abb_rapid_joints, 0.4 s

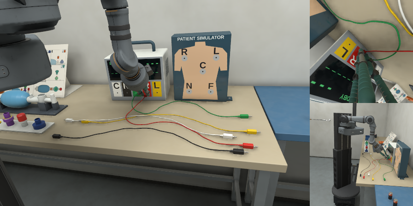R joints 59 -100 80 100 6 -53 104, 525 236 61, 47 54 -70, -46 -53 -72, 15. Torso joints 907. Base. Camera 129 -581 432, 43 79 -43, 86 -51 -8
MoveAbsJ [59.3,-100.1,79.9,100.0,6.2,-53.2,103.7], vmax, fine, tool0;
g_MoveTo 15.4;
Set_torso [907.0];
Set_base [0.0,0.0,0.0];

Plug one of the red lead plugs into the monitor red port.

MoveAbsJ [58.0,-99.3,81.1,97.4,6.2,-53.3,103.8], vmax, fine, tool0;
g_MoveTo 0.5;
